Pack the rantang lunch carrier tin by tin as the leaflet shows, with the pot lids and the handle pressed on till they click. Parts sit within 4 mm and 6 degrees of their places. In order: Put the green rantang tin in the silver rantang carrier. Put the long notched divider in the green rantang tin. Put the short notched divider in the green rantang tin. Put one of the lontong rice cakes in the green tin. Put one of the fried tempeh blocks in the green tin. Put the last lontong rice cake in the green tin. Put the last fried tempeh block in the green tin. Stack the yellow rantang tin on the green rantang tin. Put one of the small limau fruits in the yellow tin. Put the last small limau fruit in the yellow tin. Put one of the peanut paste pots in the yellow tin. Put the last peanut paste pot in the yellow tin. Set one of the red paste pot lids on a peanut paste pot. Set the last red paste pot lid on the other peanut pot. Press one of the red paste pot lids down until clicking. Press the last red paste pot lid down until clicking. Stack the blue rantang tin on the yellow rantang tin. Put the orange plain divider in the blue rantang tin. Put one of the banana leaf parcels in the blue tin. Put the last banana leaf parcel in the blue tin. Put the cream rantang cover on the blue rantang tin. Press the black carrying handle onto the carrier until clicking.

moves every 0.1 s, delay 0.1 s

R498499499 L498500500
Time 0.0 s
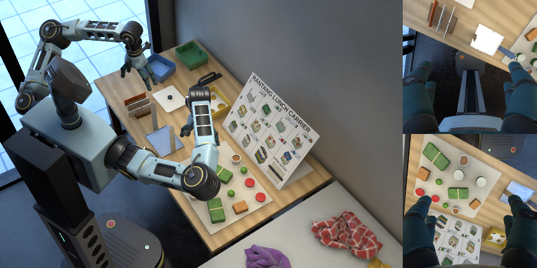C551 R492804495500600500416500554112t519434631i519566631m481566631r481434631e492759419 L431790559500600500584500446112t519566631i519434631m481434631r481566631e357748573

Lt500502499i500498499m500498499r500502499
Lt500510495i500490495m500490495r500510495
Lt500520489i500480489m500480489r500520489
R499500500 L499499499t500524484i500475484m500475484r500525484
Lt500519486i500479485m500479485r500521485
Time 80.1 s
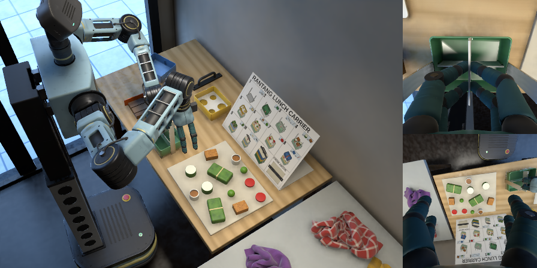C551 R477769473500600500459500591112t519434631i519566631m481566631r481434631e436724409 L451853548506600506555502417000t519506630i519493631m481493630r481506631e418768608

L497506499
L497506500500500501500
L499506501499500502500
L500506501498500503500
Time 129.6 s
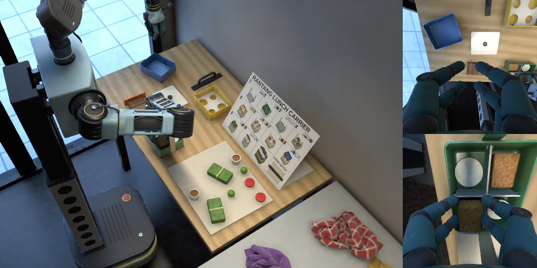C551 R448860540500600500584500555034t519475631i519525631m481526631r481475631e475765480 L444792631500600500556500417014t519515631i519485631m481485631r481515631e368742643

Rt500492500i500508500m500502500r500497500
Rm500503500r500496500
Rm500504500r500495500
Rm500504500r500494500
Rm500504500r500494500
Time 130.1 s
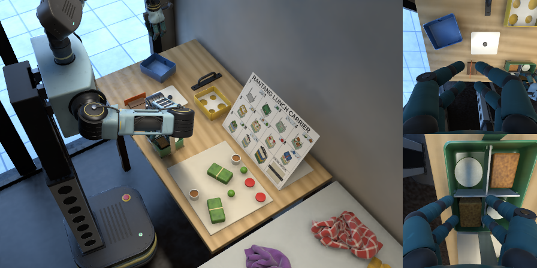C551 R448860540500600500584500555048t519468631i519532631m481529631r481471631e475765480 L444792631500600500556500417014t519515631i519485631m481485631r481515631e368742643

hold
Rm500502500r500498500
hold
hold
R501486499t500491500i500508500m500509500r500492500
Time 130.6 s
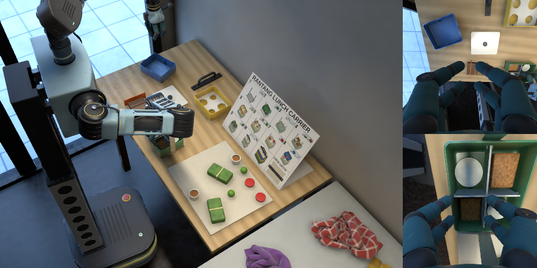C551 R448860540500600500584500555049t519467631i519533631m481532631r481467631e475765480 L444792631500600500556500417014t519515631i519485631m481485631r481515631e368742643

R504471500t500480500i500520500m500521500r500480500
R512456502500501500500t500469500i500531500m500531500r500469500
R521449505500502500500t500464493i500538493m500538493r500462493
R529446506500503500500t500473492i500530492m500529492r500471492
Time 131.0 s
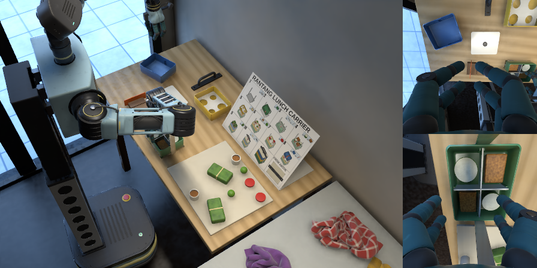C551 R452848541500600500584500554106t519437631i519560631m481560631r481440632e477758477 L444792631500600500556500417014t519515631i519485631m481485631r481515631e368742643

R535446508500504500500r500482492e504468490
R537448508500504500500t500494497
R538449509500504500500
R535455508
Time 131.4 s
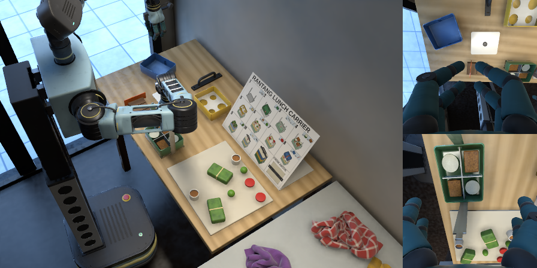C551 R464830544500600500586500550112t519422624i519578624m481577624r481423624e478748473 L444792631500600500556500417014t519515631i519485631m481485631r481515631e368742643

R530462506500503500500
R519476503
R510487501
hold
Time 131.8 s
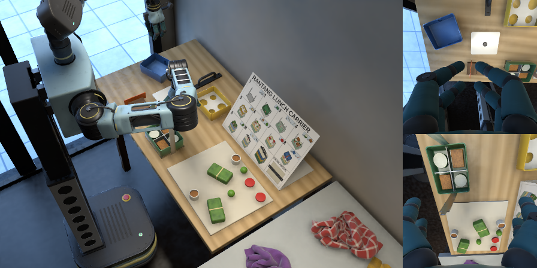C551 R472820546499600500588500548112t519422624i519578624m481577624r481422624e478744472 L444792631500600500556500417014t519515631i519485631m481485631r481515631e368742643

R500499499
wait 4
R499500498
hold
hold
B503501501
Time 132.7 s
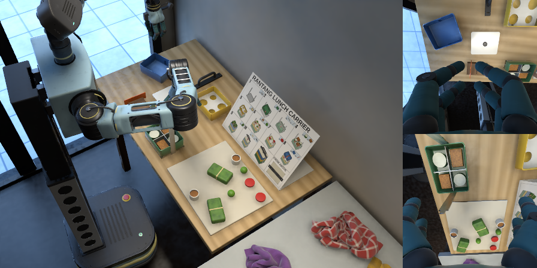C551 R472820546500600500588500548112t519422624i519578624m481577624r481422624e478744472 L444792631500600500556500417014t519515631i519485631m481485631r481515631e368742643

B511503506
B522507512
B533511519
R503502503499500500500 B541515523
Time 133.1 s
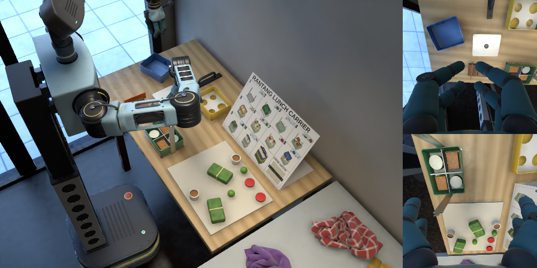C551 R477819554500600501586500551112t519422624i519578624m481577624r481422624e485744481 L446791638501600500558500419014t519515631i519485631m481485631r481515631e371742649

B547517526
B549518527
B547517527
R497498497 B542515524
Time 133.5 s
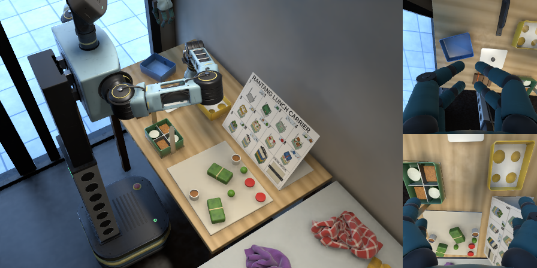C551 R489820578500600500582500557112t519422624i519578624m481577624r481422624e502744505 L452792660500600500564500423014t519515631i519485631m481485631r481515631e375742663

B535512520
B526508514
B514504508
hold
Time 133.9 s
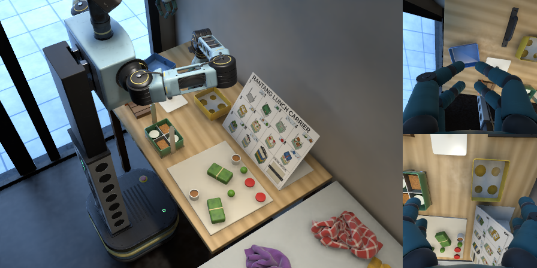C551 R495820591500600499579500561112t519422624i519578624m481577624r481422624e511743518 L454792671500600500567500426014t519515631i519485631m481485631r481515631e377742671

hold
hold
hold
hold
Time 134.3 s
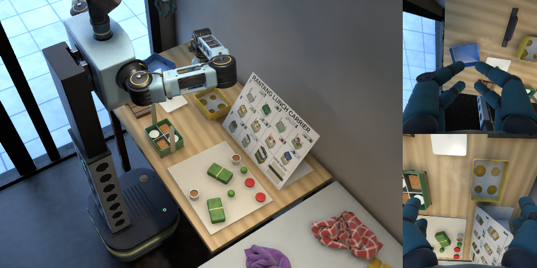C551 R494819590500600500579500561112t519422624i519578624m481577624r481422624e511744519 L453791670501600500567500426014t519515631i519485631m481485631r481515631e377742671

hold
hold
hold
R500501498
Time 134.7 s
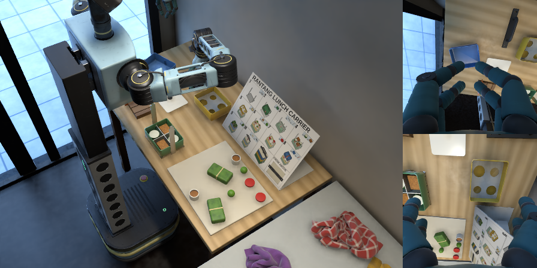C551 R495820591500600500579500561112t519422624i519578624m481577624r481422624e511744519 L454792671500600500567500426014t519515631i519485631m481485631r481515631e377742671

R505513500
R512528504500501500500
R519543507500502500500
R523552508
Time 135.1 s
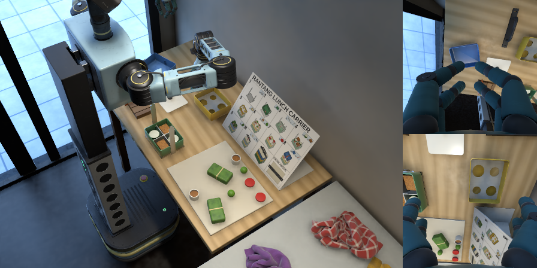C551 R498827592500600499580501560112t519422624i519578624m481577624r481422624e511748521 L454792670500600500567500426014t519515631i519485631m481485631r481515631e377742671

R525557508501503499500
R524558508501503499500
R522553507
R519545506501502499500
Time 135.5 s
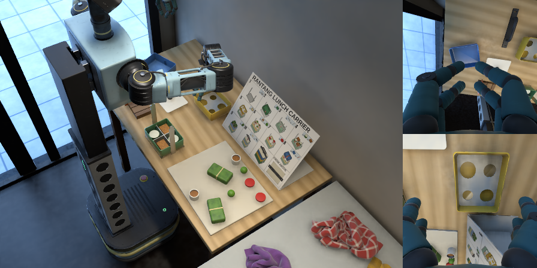C551 R506847595499600499582501557112t519422624i519578624m481577624r481422624e508759526 L454792670500600500567500426014t519515631i519485631m481485631r481515631e377742671

R513529503
R506514501
hold
hold
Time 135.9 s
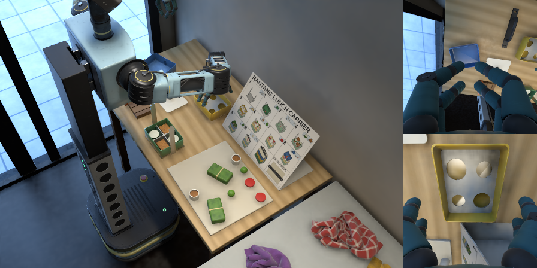C551 R509854597500600499582500557112t519422624i519578624m481577624r481422624e506764529 L454792670500600500567500426014t519515631i519485631m481485631r481515631e377742671

hold
hold
R500500499
R500504498
R500511497501501500500
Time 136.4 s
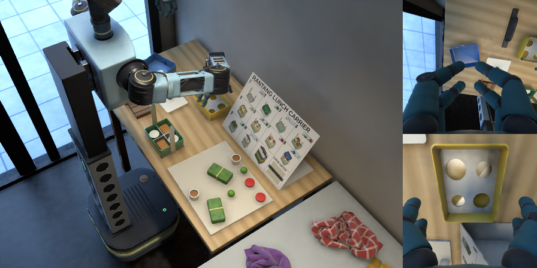C551 R509855597500600500582500557112t519422624i519578624m481577624r481422624e506764529 L454792670500600500567500426014t519515631i519485631m481485631r481515631e377742671

R499518497
R500521498
R500520498
R500517498
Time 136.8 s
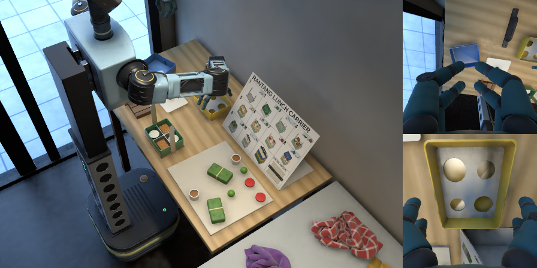C551 R510861596500600500583500556112t519422624i519578624m481577624r481422624e505768530 L454792670500600500567500426014t519515631i519485631m481485631r481515631e377742671

R499512498
hold
hold
hold
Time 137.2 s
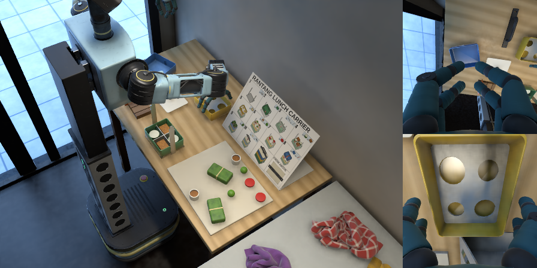C551 R509864596500600500583500556112t519422624i519578624m481577624r481422624e504769530 L454792670500600500567500426014t519515631i519485631m481485631r481515631e377742671

hold
Rt500511507i500488507m500488507r500511507
hold
Rt500512506i500488506m500488506r500511506
Rt500503501i500497501m500497501r500504501
Rt500510503i500484505m500484505r500516505
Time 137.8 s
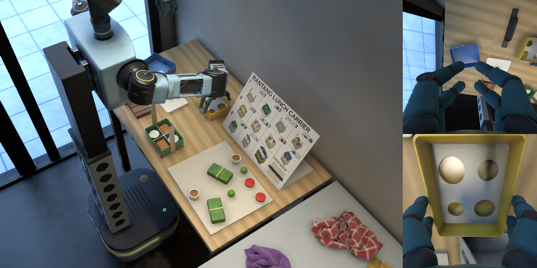C551 R510864596500600500583500556112t519432630i519568629m481568629r481432629e504769530 L454792670500600500567500426014t519515631i519485631m481485631r481515631e377742671

Rt500522505i500466506m500465506r500533506
Rt500530506i500453505m500453505r500545505
Rt500526505i500458505m500457505r500540505
R499493499t500523505i500463505m500462505r500535505
R497480498t500520505i500467506m500466506r500532506
R491464497501500501500t500518505i500470506m500469506r500529506
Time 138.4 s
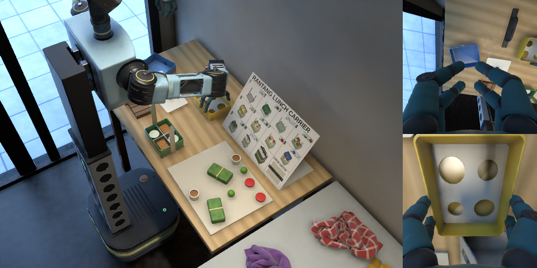C551 R509862596500600500583500556112t519435630i519566630m481566630r481434630e504768530 L454792671500600500567500426014t519515631i519485631m481485631r481515631e377742671

R481450494t500517505i500472506m500471506r500527506
R469443491502500502500t500517504m500472505r500526505e514465482
R461442489502501502500t500519504i500469505m500469505r500529505 L499499498
R455445487t500521504i500466505m500465505r500533505
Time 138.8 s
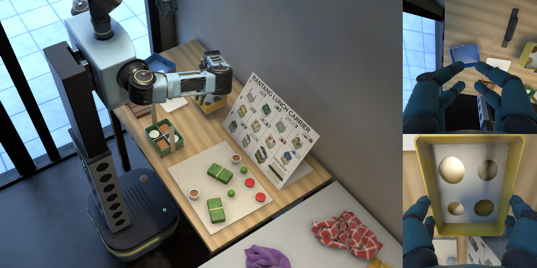C551 R501845594499600503583499556112t519434630i519566630m481566630r481434630e509757524 L454792670500600500567500426014t519515631i519485631m481485631r481515631e377742671

R452448487501501502500
R451449487501500502500t500519505i500469506m500468506r500530506
R450450486501500502500t500517505i500472506m500471506r500527506
R450450486501500502500t500516504i500474505m500474505r500524505
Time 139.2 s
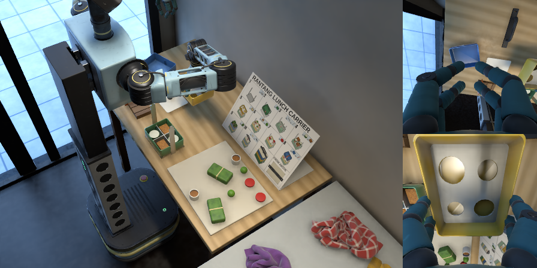C551 R485828590498600505584499555112t519434630i519566630m481566630r481434630e511748519 L454792670500600500567500426014t519515631i519485631m481485631r481515631e377742671

R449451486501500502500t500515504i500475505m500475505r500524505
R451454487501500502500t500518505i500472506m500471506r500527506
R456458488501500502500
R467468490
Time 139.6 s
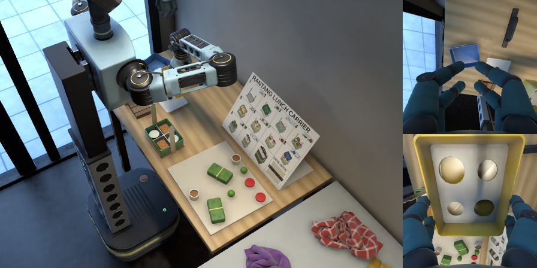C551 R468812586497600506584499555112t519434630i519566630m481566630r481434630e511741520 L454792670500600500567500426014t519515631i519485631m481485631r481515631e377742671

R481481494t500519504i500470505m500469505r500529505
Rt500521504i500467505m500466505r500532505
Rt500522504i500465505m500464505r500534505
Rt500521505i500466505m500466505r500532505
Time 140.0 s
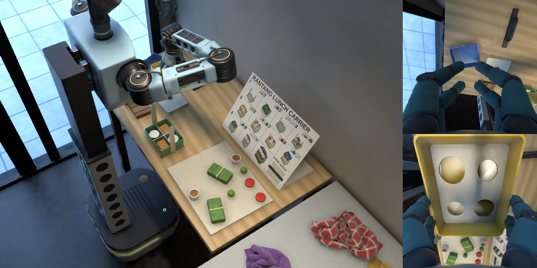C551 R464808585496600506584500555112t519435630i519566630m481566630r481434630e510739520 L454792670500600500567500426014t519515631i519485631m481485631r481515631e377742671

Rt500519505i500470506m500469506r500529506
R499499498t500516504i500475505m500474505r500524505 B497497500
R499499498501500500500t500515504i500476505m500475505r500522505 B490490500
Rr500523505 B479479500
